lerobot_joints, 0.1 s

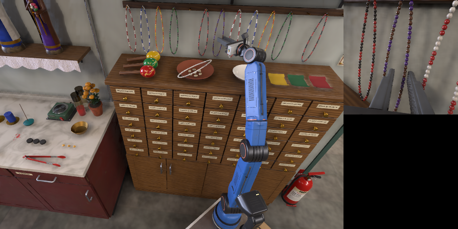R joints 36 -1 45 31 54 -23, 816 -328 1536, 98 -20 -6, -20 -98 3, 27. Camera 54 654 2055, 57 -45 -69, -62 -79 0
{"j1.pos": 36.1, "j2.pos": -1.0, "j3.pos": 45.3, "j4.pos": 31.3, "j5.pos": 53.6, "j6.pos": -22.9, "grip.pos": 21}

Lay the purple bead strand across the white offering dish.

{"j1.pos": 36.1, "j2.pos": -1.0, "j3.pos": 45.3, "j4.pos": 31.2, "j5.pos": 53.6, "j6.pos": -22.9, "grip.pos": 0}
